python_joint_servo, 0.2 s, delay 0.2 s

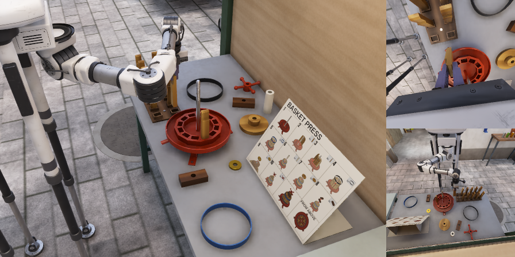R joints 53 91 -84 121 94 -94 -23, 651 56 985, 0 1 -100, 100 2 0, 11. Torso joints 690. Base. Camera 292 -1204 1798, 25 72 -64, 94 -34 -1
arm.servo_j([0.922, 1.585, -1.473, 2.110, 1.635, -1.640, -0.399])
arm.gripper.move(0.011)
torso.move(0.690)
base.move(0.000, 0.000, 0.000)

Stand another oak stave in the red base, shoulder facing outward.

arm.servo_j([0.945, 1.619, -1.477, 1.997, 1.654, -1.630, 0.269])
arm.gripper.move(0.000)
